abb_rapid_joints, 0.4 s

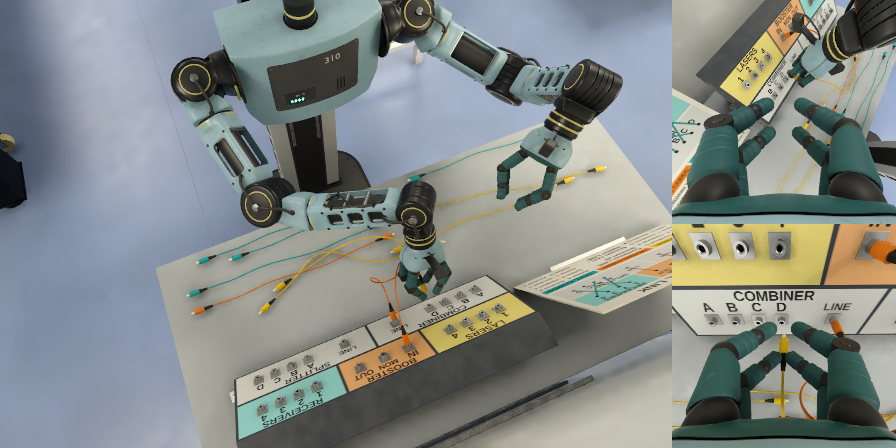R joints 64 -6 -56 71 27 -97 145, 585 58 127, 47 0 -88, 0 -100 1, 14, tips 19 -15 131, 19 15 131, -19 9 129, -19 -10 130. L joints 52 44 -9 100 87 -101 66, 525 240 298, 36 -61 -71, -86 -50 0, 20, tips 19 18 131, 19 -18 131, -19 -17 131, -19 17 131. Torso joints 641. Base. Camera 767 -188 1075, -37 12 -92, 37 93 -3
T_ROB_R: MoveAbsJ [64.5,-5.7,-56.2,71.2,26.8,-96.8,144.9], vmax, fine, tool0;
T_ROB_R: g_MoveTo 13.7;
T_ROB_R: Set_thumb [18.6,-14.8,131.1];
T_ROB_R: Set_index [18.6,15.1,131.1];
T_ROB_R: Set_middle [-18.6,8.7,129.0];
T_ROB_R: Set_ring [-18.6,-10.4,129.5];
T_ROB_L: MoveAbsJ [52.3,44.3,-9.4,99.7,86.7,-101.1,66.1], vmax, fine, tool0;
T_ROB_L: g_MoveTo 19.9;
T_ROB_L: Set_thumb [18.6,18.1,131.3];
T_ROB_L: Set_index [18.6,-18.0,131.0];
T_ROB_L: Set_middle [-18.6,-17.3,131.1];
T_ROB_L: Set_ring [-18.6,17.4,131.0];
Set_torso [641.2];
Set_base [0.0,0.0,0.0];

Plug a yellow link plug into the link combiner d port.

T_ROB_R: MoveAbsJ [64.2,-5.8,-55.5,69.3,27.5,-94.7,143.7], vmax, fine, tool0;
T_ROB_R: g_MoveTo 13.5;
T_ROB_R: Set_thumb [18.6,-15.4,131.3];
T_ROB_R: Set_index [18.6,14.6,130.6];
T_ROB_R: Set_middle [-18.6,-0.2,124.8];
T_ROB_R: Set_ring [-19.1,-0.7,124.9];
T_ROB_L: g_MoveTo 19.8;
T_ROB_L: Set_thumb [18.6,18.0,131.3];
T_ROB_L: Set_middle [-18.6,-16.9,130.4];
T_ROB_L: Set_ring [-18.6,17.6,131.1];
